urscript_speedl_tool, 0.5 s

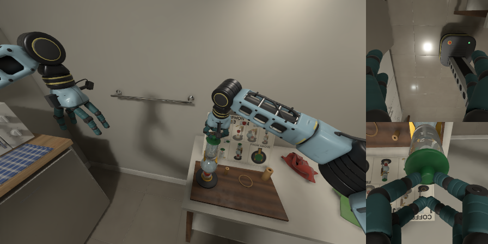R 139 339 418, 5 94 33, -98 -2 20, 12, tips 18 -14 130, 19 15 131, -19 4 127, -19 -6 127. L -329 239 333, 0 100 0, 98 0 -20, 112, tips 19 66 131, 19 -66 131, -19 -66 131, -19 66 131. Base. Camera 1469, 0 56 83, 100 0 0

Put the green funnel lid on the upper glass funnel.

speedl(in_tool([-0.001, 0.000, -0.003, 0.00, 0.00, 0.00]), a=5) # right
rq_move(198) # right
set_thumb([0.000, -0.051, 0.016]) # right
set_index([-0.002, 0.072, 0.033]) # right
set_middle([0.000, 0.057, 0.026]) # right
set_ring([0.000, -0.055, 0.025]) # right
speedl(in_tool([0.000, 0.000, 0.000, 0.00, 0.00, 0.00]), a=5) # left
rq_move(0) # left
set_thumb([0.000, 0.000, 0.000]) # left
set_index([0.000, 0.000, 0.000]) # left
set_middle([0.000, 0.000, 0.000]) # left
set_ring([0.000, 0.000, 0.000]) # left
set_base([0.000, 0.000, 0.000])
